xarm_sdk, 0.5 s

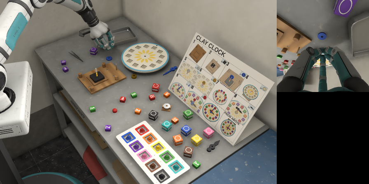R 506 542 860, 39 -11 -91, 88 35 33, 9, tips 0 -12 147, 12 -4 147, 7 10 147, -7 10 147, -12 -4 147. Base. Camera 419 -855 1838, 12 72 -69, 98 -19 -3
arm.set_servo_cartesian([505.9, 541.7, 859.7, 160.1, 13.6, 106.8])
arm.set_gripper_position(46)
arm.move_thumb(0.0, -12.1, 147.3)
arm.move_index(11.7, -3.9, 146.8)
arm.move_middle(7.3, 10.1, 147.2)
arm.move_ring(-7.2, 10.0, 147.4)
arm.move_little(-11.5, -3.8, 147.1)
base.move(0.0, 0.0, 0.0)

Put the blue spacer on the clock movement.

arm.set_servo_cartesian([506.0, 541.8, 859.5, 160.1, 13.6, 106.8])
arm.set_gripper_position(805)
arm.move_thumb(0.0, -82.7, 149.6)
arm.move_index(106.3, -34.2, 134.6)
arm.move_middle(51.1, 69.4, 148.5)
arm.move_ring(-49.8, 68.0, 148.6)
arm.move_little(-112.3, -37.1, 129.2)
